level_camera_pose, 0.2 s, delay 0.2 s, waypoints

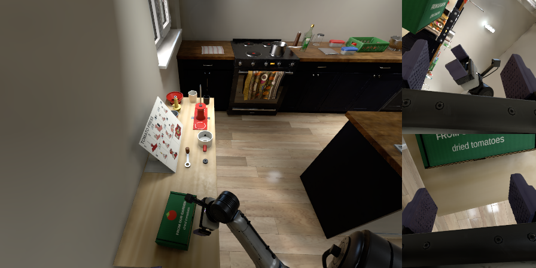R 1 688 205, -44 89 7, 16 0 99, 94. L -121 700 36, -3 13 99, -38 -92 11, 94. Base. Camera 864, 0 72 70, 100 0 0
R500672301456589507516500599094 L470675259497513599462408511094 B500500500

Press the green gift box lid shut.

done
